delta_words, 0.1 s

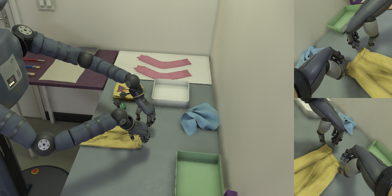R -38 978 980, -12 98 15, 94 6 33, 26, tips 15 27 124, 21 67 125, 4 68 125, -12 68 122, -27 69 110. L -13 981 1078, -15 98 -11, -84 -6 54, 26, tips 15 -26 124, 21 -67 126, 4 -67 125, -12 -68 122, -28 -70 109. Base. Camera 1042, 1 60 80, 100 -1 0

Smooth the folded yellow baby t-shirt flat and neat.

R right 14 down 12 away 1 tipaway 0 open 1t500500500i500500500m500500500l500500500 L right 5 down 10 near 4 tipnear 1 ccw 1 tipleft 1 open 1t500499500i500500500m500500500r500500500l500500500
